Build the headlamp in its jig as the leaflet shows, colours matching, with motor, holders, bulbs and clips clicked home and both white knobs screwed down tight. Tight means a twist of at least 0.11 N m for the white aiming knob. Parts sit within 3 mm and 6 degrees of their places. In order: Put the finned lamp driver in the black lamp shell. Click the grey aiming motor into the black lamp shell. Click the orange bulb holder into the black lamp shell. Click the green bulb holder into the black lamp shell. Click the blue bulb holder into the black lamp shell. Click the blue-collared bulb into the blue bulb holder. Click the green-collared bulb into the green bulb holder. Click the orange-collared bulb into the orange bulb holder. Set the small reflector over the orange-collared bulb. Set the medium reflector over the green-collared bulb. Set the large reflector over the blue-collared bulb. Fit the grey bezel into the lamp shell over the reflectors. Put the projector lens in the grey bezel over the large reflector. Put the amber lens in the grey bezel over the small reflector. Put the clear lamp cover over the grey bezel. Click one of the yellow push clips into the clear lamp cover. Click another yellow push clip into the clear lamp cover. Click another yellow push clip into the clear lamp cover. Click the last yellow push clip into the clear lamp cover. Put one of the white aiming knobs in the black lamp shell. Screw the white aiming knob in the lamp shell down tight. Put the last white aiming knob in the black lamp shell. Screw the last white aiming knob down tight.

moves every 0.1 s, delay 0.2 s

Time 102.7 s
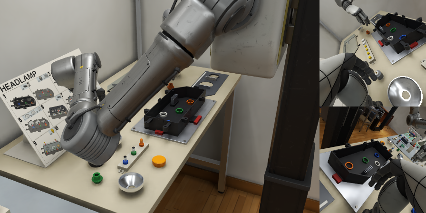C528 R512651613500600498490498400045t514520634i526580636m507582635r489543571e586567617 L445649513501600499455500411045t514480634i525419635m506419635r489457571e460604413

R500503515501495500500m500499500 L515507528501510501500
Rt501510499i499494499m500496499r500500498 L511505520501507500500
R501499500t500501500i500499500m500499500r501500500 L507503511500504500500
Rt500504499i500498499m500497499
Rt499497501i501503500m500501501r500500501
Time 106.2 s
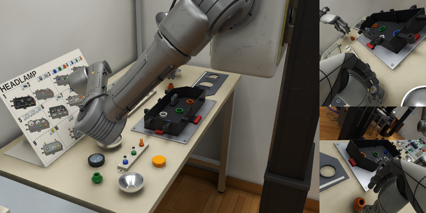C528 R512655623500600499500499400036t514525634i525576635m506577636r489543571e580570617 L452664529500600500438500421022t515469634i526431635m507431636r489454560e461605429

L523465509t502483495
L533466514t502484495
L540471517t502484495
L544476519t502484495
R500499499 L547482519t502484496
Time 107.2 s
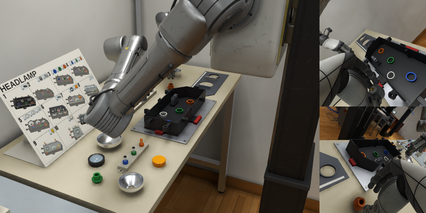C528 R511655623500600499500499400036t514525634i525576635m506577636r489543571e580570617 L487642545500600500438500421022t515469634i526431635m507431636r489453560e469609443

L526519510t502483495
L514524504t502483495
L505524500t502483495
L501519499t502483495
L500510499t502483495
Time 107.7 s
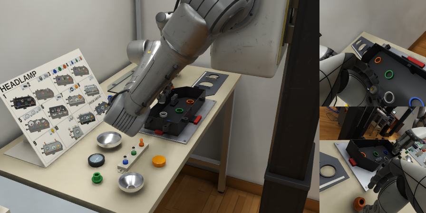C528 R512655623500600499500499400036t514525634i525576635m506577636r489543571e580570617 L501650551500600499438499421022t515469634i526431635m507431636r489453560e477613447

Lt502483495
L501499498t502483495
Lt502483495
Lt502483495
Lt502483495
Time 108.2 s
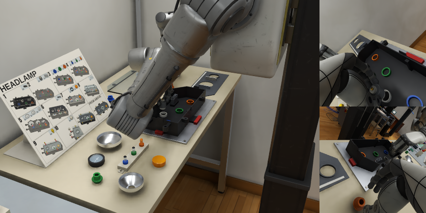C528 R511655623500600499500499400036t514525634i525576635m506577636r489543571e580570617 L501655551500600500438500421022t515469634i526431635m507431636r489453560e478614447

R501498498 Lt502483495
Lt502483495
Lt502483495
Lt502483495
Lt502483495
Lt502483495
L501502500t502483495m500510496
L502507501t502483495
L503511501t502483495
L502512499t502483495
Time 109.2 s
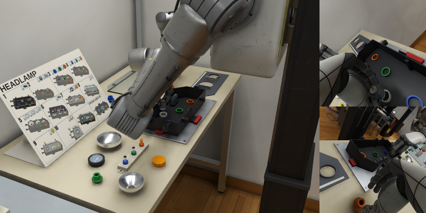C528 R512655623500600499500499400036t514525634i525576635m506577636r489543571e580570617 L501655552500600500438500421022t515469634i526431635m507431636r489453560e478614447

L501510498t502483495
L500508498t502483495m499510496
L500506499t502483495
hold
hold
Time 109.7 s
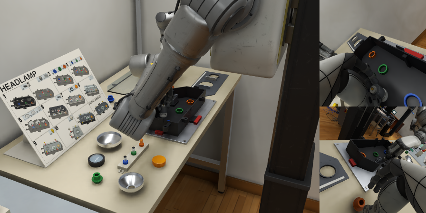C528 R512655623500600499500499400036t514525634i525576635m506577636r489543571e580570617 L502661552500600500438500421022t515469634i526431635m507431636r489453560e480615447

hold
L500502498t502480494i498509498m499512495
L500505498t504470488i498514495m499517492
L500506498t504468488i498515495
L500506499t504468488i498516495m499518492
L500509499t504467487
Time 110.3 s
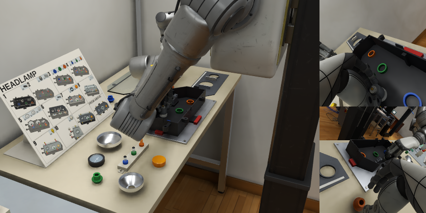C528 R512655623500600499500499400036t514525634i525576635m506577636r489543571e580570617 L502663552500600500438500421021t515469634i526431635m507431636r489453560e480615447

L500511498t504468488i497515495
Lt503469488i497514495m500516493
Lt503470489m500515494
Lt503470489
R500499499 Lt503470489
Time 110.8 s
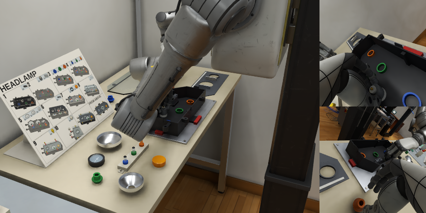C528 R512655623500600500500500400036t514525634i525576635m506577636r489543571e579570617 L502663552500600501438501421021t515469634i526432635m507432635r489453560e481615447

L500507498t503469489
L500504498t503469489
L500502498t503469489m499516494
L500500498t503469489
L500500498t503470489
Lt503470489m500515493
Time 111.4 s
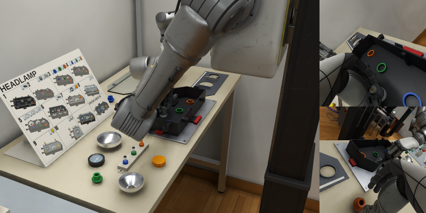C528 R512655623500600499500499400036t514525634i525576635m506577636r489543571e580570617 L502663552500600500438500421021t515469634i526432635m506432635r489453560e480615447

Lt503471490i498513496m500515494
Lt503472490
L500500498t502476493i498511497m499513495
Lt501482495i498508498m499510496
L500499499t501487497i499506498m500508497
L500498499t501490498i499504499m500506498
L500496498t501492498i499503499m500505498
L500494498t501493498i499502499m500504498r500501501
L500493499t501495499r500501502
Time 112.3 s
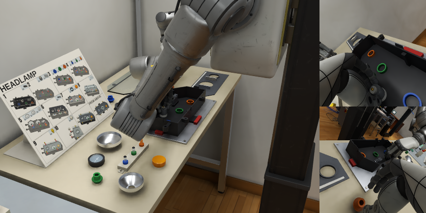C528 R512655623500600499500499400036t514525634i525576635m506577636r489543571e580570617 L502663552500600500438500421023t515470634i526431635m507431636r489453560e480615447

L500493499t500496499i500502499r500501503
Lt500497500m500504499r500501503
Li500502500r500501503
Lr500501503
Lm500502499r500501503
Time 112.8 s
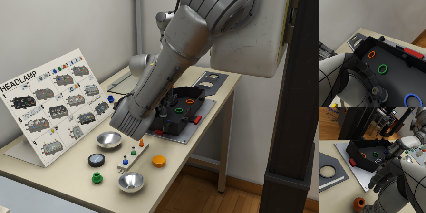C528 R512655623500600499500499400036t514525634i525576635m506577636r489543571e580569617 L502661552500600500438500421020t515468634i526432635m507432635r489455564e480614447

hold
R501503499 L501501498m500501500r499500500
R501510499501500500500 Lt500500499m500500501r500499498
R500518499 L500502498t500501500i500499500m500499500
R500523498
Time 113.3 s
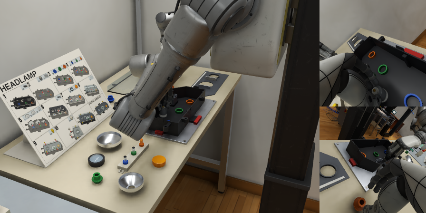C528 R512656623500600499500499400036t514525634i525576635m506577636r489543571e580570617 L502661552500600500438500421020t515468634i526432635m507432635r489456567e480614447

R500523499t501504500i500497500m500496500 Lt500502500i500498500m500498500
R501518498t501507500i500494500m500492500 Li500498500m500498500
R501511499t502510500i500491500m500490500 L501496499t499506500i500494500m500493500r500500501
Rt502511500i500489500 L501488499t499507500i500491500m500490500r500501503
Rt501504500i500495500m500494500 L501482499t499505500i500493500r500501504
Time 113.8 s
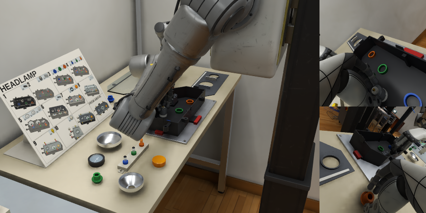C528 R512667623500600500500500400023t515531634i525571635m506569636r489543571e576577613 L502661552500600500438500421026t515471634i526429635m507429635r489455565e480614447

Rt500499500i500498500m500495500 L500481498t500502500i500497500m500497500r500501504
Rt501506498i499497499m500497498r500500499 L500486499m500501500r500501503
Rt501515495i499495498m500496497r500500497 L500493499i500501500
Rt502517495i499494498m500495497 Lr500500501
Rt501512496i499495498m500496498r500500497
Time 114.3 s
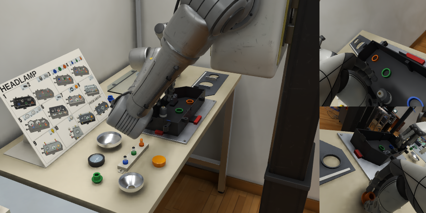C528 R512668623500600500500500400015t516534634i525566635m507566635r489543570e576577613 L502654552500600500438500421038t514476634i526422635m507422635r489457571e478613447

Rt501511497i499494498m500495498r500500497
R500494498t501511497r500500497 L499496495500501500500t500499500m500501500
R500487498t501511497m500494498r500500497 L496491490500502500500t500494499i500502499m500503499r500500499e496499496
R502477495t501512497i499493498r500501497 L491485482500504500500t500499500i500500501m500501500r500500501
R505468489t501512497r500501497 L487480473500506500500i500500501r500500501
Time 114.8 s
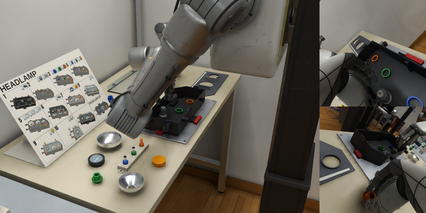C528 R512666623500600500500500400015t516535634i526566635m507566635r489543565e577576614 L501652550500600500437500422035t514475634i526424635m507424635r489456571e477613446

R510463479t501514496r500501497 L482477464500508500500
R514462467t501515495i499492498m500493497r500501498e527474508 L478478457500509500500
R518467458t501516495r500501498e529473506 L475481454499509500500
R521473453t501516495i498492497r500502499 L475485452499509499500
R523481450t501515495m499492497 L474491452499509499500
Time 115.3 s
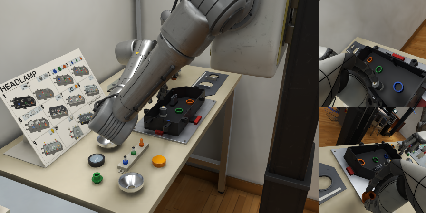C528 R517649611500600501500501400014t516536634i526565636m507566635r489545561e590563618 L491642533499600501428500431035t514475634i526423636m507424635r489456572e466609432

R523488448t501515495 L474496451499509499500e483487461
R523496448t501515495 L474500450499509500500e487487460
R522504451t501516495 L474504450499510500500e489487460
R517514461t501516495m500493497 L473507451499510500500
R511523475t501516495 L473510451499509499500
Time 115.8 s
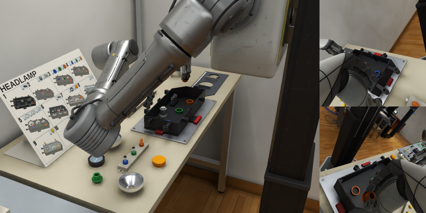C528 R528644586500600501500501400014t516536634i525565635m506566635r489547560e603556617 L478641508500600501417500444035t514475634i526423636m507424635r489456572e458602410

R505526487t501515495 L474512452499509500500
R502524494t501515495 L475514452499509500500
R501516498t501515495 L474515452499509500500
R501507499t501516495 L474515452500509499500
Rt501515495 L475515452500509500500
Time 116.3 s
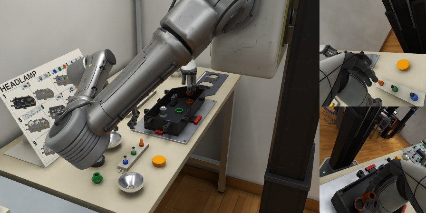C528 R531656579500600500500500400014t516536634i525565635m507566635r489547560e603565615 L465647484500600500409500458035t514475634i526423636m507424635r489456572e456594391

Rt501515495 L475514452499509500500
Rt501515495 L477512454499509500500
Rt501515495 L478509458499508500500
Rt501515495 L482506466499506500500
Rt500515495 L487503475499505501500
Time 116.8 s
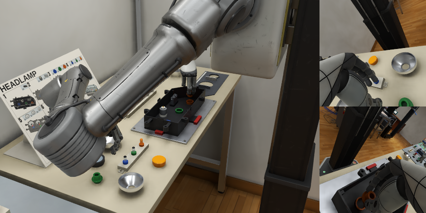C528 R531656579500600500500500400014t516536634i525565635m507566635r489547560e604565615 L454653462501600501404501471035t514475634i526423636m507424635r489456572e457588379

Rt500515495 L493501485
Rt500515495 L497500492
Rt500515495 L500500498500500500500
Rt500515495
Rt500515495
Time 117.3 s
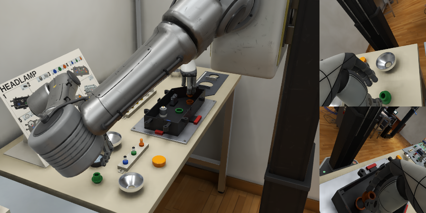C528 R531656579500600500500500400014t516536634i525565635m507566635r489547560e604565615 L449655453500600500403500477035t514475634i526423636m507424635r489456572e457584374

Rt500515495
Rt500515495
Rt500515495
Rt500515495
Rt500515495
Rt500515495
Rt500515495
R501501500t500515495
R501506500t500515495
R501512499t500515495
R501513499t500515495
R501512500t500515495
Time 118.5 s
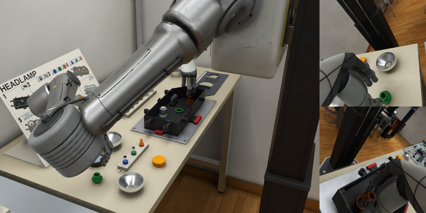C528 R531658580500600500500500400014t516536634i525565635m507566635r489547560e603567614 L449655453500600500403500477035t514475634i526423636m507424635r489456572e457584374

R501509499t500515495
R501507499t500515495
R501503499t500515495 L501500499
Rt500515495i499493498
Rt499515495
